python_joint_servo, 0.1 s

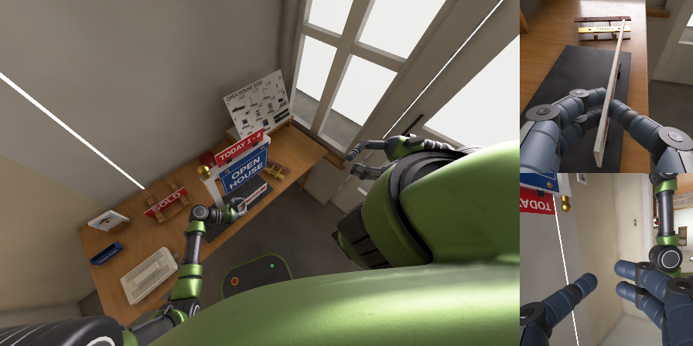R joints 80 15 140 113 -108 -119, 248 -325 1275, 18 97 -16, -98 19 1, 16, tips 0 -17 145, 12 16 146, -12 16 146. L joints -14 -6 87 65 -86 10, 444 -59 788, 46 -73 -50, -86 -50 -7, 0, tips 0 8 144, 12 -7 146, -12 -7 146. Torso joints 628. Base. Camera 97 -25 1619, 50 -18 -85, -34 -94 0
right.servo_j([1.388, 0.261, 2.447, 1.978, -1.890, -2.072])
right.gripper.move(0.016)
right.move_thumb(0.000, -0.017, 0.145)
right.move_index(0.012, 0.016, 0.146)
right.move_middle(-0.012, 0.016, 0.146)
left.servo_j([-0.243, -0.105, 1.527, 1.136, -1.493, 0.175])
left.gripper.move(0.000)
left.move_thumb(0.000, 0.008, 0.144)
left.move_index(0.012, -0.007, 0.146)
left.move_middle(-0.012, -0.007, 0.146)
torso.move(0.628)
base.move(0.000, 0.000, 0.000)

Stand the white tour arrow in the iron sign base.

right.move_thumb(0.000, -0.018, 0.145)
left.servo_j([-0.241, -0.099, 1.501, 1.138, -1.486, 0.156])
left.move_thumb(0.000, -0.014, 0.131)
left.move_index(0.012, 0.015, 0.135)
left.move_middle(-0.012, 0.013, 0.135)
